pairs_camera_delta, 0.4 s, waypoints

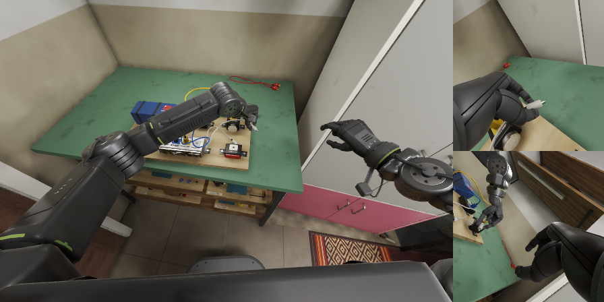R 279 -43 470, -14 -12 98, -49 -85 -17, 19, tips 13 18 104, 13 61 106, 5 37 62, -8 33 55, -18 33 50. L 94 -91 618, 20 62 76, -57 70 -43, 2, tips 13 -29 104, 14 -49 105, 5 -38 53, -8 -35 47, -18 -35 43. Base. Head -3 53. Camera 531, 0 -60 -80

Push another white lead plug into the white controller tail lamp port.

R: position x=+0 y=+0 z=+0 rotation rx=+0.0 ry=+0.1 rz=+0.0 thumb thumb_x=+0 thumb_y=-1 thumb_z=+1 index index_x=+0 index_y=+0 index_z=+0 middle middle_x=+0 middle_y=+0 middle_z=-1 ring ring_x=+0 ring_y=+0 ring_z=+0 little little_x=+0 little_y=+0 little_z=+0 | L: position x=-65 y=-9 z=-57 rotation rx=+18.5 ry=-6.0 rz=+21.4 grip=-2 thumb thumb_x=+2 thumb_y=-11 thumb_z=-4 index index_x=+2 index_y=+10 index_z=-4 middle middle_x=+0 middle_y=+0 middle_z=+0 ring ring_x=+0 ring_y=+0 ring_z=+0 little little_x=+0 little_y=+0 little_z=+0 | base forward=+0 left=+0 turn_left=+0.0 | head pan=+0.2 tilt=+0.0
